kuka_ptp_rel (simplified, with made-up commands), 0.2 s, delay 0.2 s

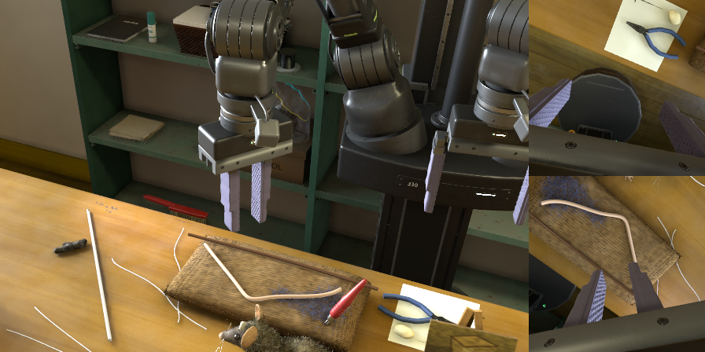R joints 3 22 -4 80 -19 77 134, 545 -329 1033, 1 0 -100, 68 -73 0, 30. L joints -48 29 -17 90 -9 73 35, 462 -22 1041, 0 0 -100, 0 -100 0, 110. Torso joints 538. Camera 1168 -187 1526, -82 -15 -56, -20 98 3

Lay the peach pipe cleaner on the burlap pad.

R: PTP_REL {A1 -0.16, A2 -0.33, A3 0.04, A4 0.22, A5 -0.03, A6 0.18, A7 0.16}
R: GRIP(50.5)
